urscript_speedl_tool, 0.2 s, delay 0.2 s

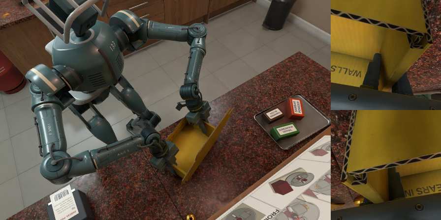R 1 824 244, 40 86 -31, 62 0 79, 9. L 145 810 426, 39 86 -35, 63 3 78, 17. Base. Camera 849, -4 84 55, 100 5 0

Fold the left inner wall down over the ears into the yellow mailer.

speedl(in_tool([0.000, 0.000, 0.000, 0.00, 0.00, 0.00]), a=5) # right
rq_move(244) # right
speedl(in_tool([0.015, 0.000, 0.026, 0.00, 0.00, 0.00]), a=5) # left
rq_move(234) # left
set_base([0.000, 0.000, 0.00])
